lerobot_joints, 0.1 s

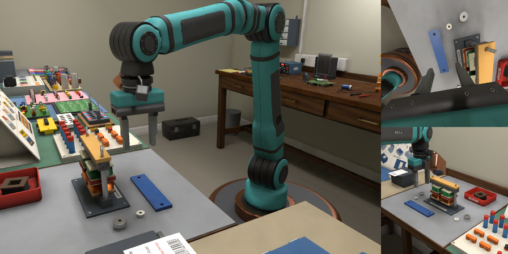R joints -4 8 92 0 80 110, 737 44 132, 0 0 -100, 96 -28 0, 52. Base. Camera 1139 605 390, -68 -67 -31, -70 71 1
{"j1.pos": -3.7, "j2.pos": 7.8, "j3.pos": 91.5, "j4.pos": 0.0, "j5.pos": 80.2, "j6.pos": 110.2, "grip.pos": 48, "forward.pos": 0.0, "left.pos": 0.0, "turn_left.pos": 0.0}

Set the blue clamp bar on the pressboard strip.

{"j1.pos": -4.8, "j2.pos": 7.5, "j3.pos": 98.5, "j4.pos": 0.1, "j5.pos": 73.7, "j6.pos": 110.9, "grip.pos": 48, "forward.pos": 0.0, "left.pos": 0.0, "turn_left.pos": 0.0}
